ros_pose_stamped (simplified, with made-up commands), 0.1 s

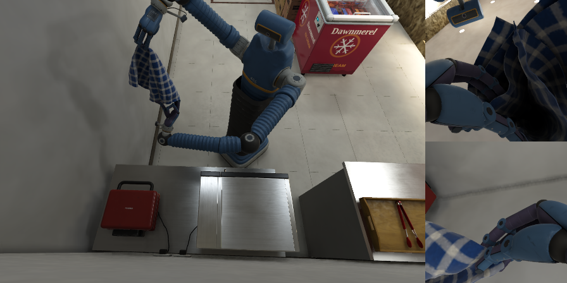R 743 -139 1707, 43 -34 -84, 79 59 17, 0, tips 15 28 144, 25 43 143, 5 43 144, -10 42 138. L 759 -64 1443, 2 -39 92, 99 -14 -8, 60, tips 15 -4 144, 24 -79 142, 6 -79 142, -8 -31 70. Camera 1007 640 2267, -30 -37 -88, -77 64 0
right_pose: {position: {x: 0.7430, y: -0.1389, z: 1.7071}, orientation: {x: 0.451, y: 0.845, z: -0.049, w: 0.282}}
right_gripper: {position: 0.0004}
right_thumb: {thumb_x: 0.0149, thumb_y: 0.0279, thumb_z: 0.1443}
right_index: {index_x: 0.0249, index_y: 0.0432, index_z: 0.1432}
right_middle: {middle_x: 0.0047, middle_y: 0.0435, middle_z: 0.1435}
right_ring: {ring_x: -0.0105, ring_y: 0.0419, ring_z: 0.1378}
left_pose: {position: {x: 0.7594, y: -0.0643, z: 1.4429}, orientation: {x: 0.121, y: 0.160, z: -0.745, w: 0.636}}
left_gripper: {position: 0.0597}
left_thumb: {thumb_x: 0.0151, thumb_y: -0.0041, thumb_z: 0.1437}
left_index: {index_x: 0.0238, index_y: -0.0786, index_z: 0.1425}
left_middle: {middle_x: 0.0065, middle_y: -0.0790, middle_z: 0.1418}
left_ring: {ring_x: -0.0085, ring_y: -0.0311, ring_z: 0.0703}

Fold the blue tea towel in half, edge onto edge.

right_pose: {position: {x: 0.7429, y: -0.1388, z: 1.7073}, orientation: {x: 0.451, y: 0.845, z: -0.049, w: 0.282}}
right_gripper: {position: 0.0000}
right_thumb: {thumb_x: 0.0174, thumb_y: 0.0622, thumb_z: 0.1394}
right_index: {index_x: 0.0173, index_y: 0.0258, index_z: 0.1327}
right_middle: {middle_x: 0.0051, middle_y: 0.0331, middle_z: 0.1367}
right_ring: {ring_x: -0.0104, ring_y: 0.0421, ring_z: 0.1371}
left_pose: {position: {x: 0.7598, y: -0.0638, z: 1.4450}, orientation: {x: 0.121, y: 0.160, z: -0.745, w: 0.636}}
left_thumb: {thumb_x: 0.0152, thumb_y: -0.0040, thumb_z: 0.1437}
left_index: {index_x: 0.0231, index_y: -0.0784, index_z: 0.1425}
left_middle: {middle_x: 0.0065, middle_y: -0.0791, middle_z: 0.1418}
